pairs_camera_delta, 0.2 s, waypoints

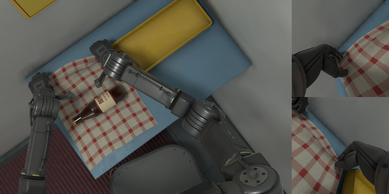R -155 -138 1311, -1 10 100, -64 -77 7, 0, tips 12 29 105, 14 41 105, 2 40 106, -11 38 102, -23 40 91. L -328 -38 1301, 0 11 99, 49 87 -9, 38, tips 12 -14 104, 18 -64 105, 3 -65 105, -11 -64 102, -23 -66 92. Base. Camera 1296, -1 -12 -99

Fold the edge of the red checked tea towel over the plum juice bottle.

R: position x=+0 y=+0 z=+2 rotation rx=-0.1 ry=+0.1 rz=+0.0 thumb thumb_x=+2 thumb_y=+19 thumb_z=-7 index index_x=+2 index_y=-10 index_z=-4 middle middle_x=+1 middle_y=-7 middle_z=-3 ring ring_x=+0 ring_y=+0 ring_z=+0 little little_x=+0 little_y=+1 little_z=+0 | L: position x=+1 y=+4 z=+1 rotation rx=-0.1 ry=+0.0 rz=+0.0 grip=-7 thumb thumb_x=+0 thumb_y=-3 thumb_z=+0 index index_x=+0 index_y=+4 index_z=+0 middle middle_x=+0 middle_y=+4 middle_z=+0 ring ring_x=+0 ring_y=+6 ring_z=+0 little little_x=+0 little_y=+4 little_z=+0
